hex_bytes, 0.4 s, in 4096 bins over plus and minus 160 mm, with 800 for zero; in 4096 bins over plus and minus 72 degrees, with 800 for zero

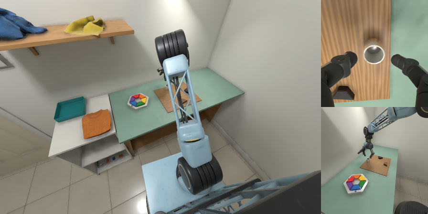R 64 629 884, -2 100 3, -31 -3 95, 58, tips 0 -42 176, 30 121 160, 0 40 178, -30 121 160. Camera 742, 0 75 66, 100 0 0

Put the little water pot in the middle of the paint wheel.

7708078938008008009C98008008008007F28078008008008007F2807
